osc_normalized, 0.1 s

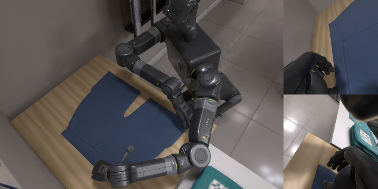R 173 267 216, 0 0 -100, -34 94 0, 36, tips 15 22 124, 21 72 126, 4 72 125, -12 73 122, -28 75 109. L 613 380 232, 0 0 -100, -71 71 0, 36, tips 15 -21 124, 21 -72 125, 4 -72 125, -13 -73 121, -27 -75 109. Base. Camera 493 651 1110, -15 -56 -81, -94 34 -6

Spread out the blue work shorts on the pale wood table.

[-0.001, 0.002, -0.038, 0.000, 0.000, 0.000, 0.25, 0.000, 0.000, 0.000, 0.000, 0.000, 0.000, 0.000, 0.000, 0.000, 0.000, 0.000, 0.000, 0.000, 0.000, 0.000, 0.003, -0.003, -0.057, 0.000, 0.000, 0.000, 0.25, 0.000, 0.000, 0.000, 0.000, 0.000, 0.000, 0.000, 0.000, 0.000, 0.000, 0.000, 0.000, 0.000, 0.000, 0.000, 0.000, 0.000, 0.000]
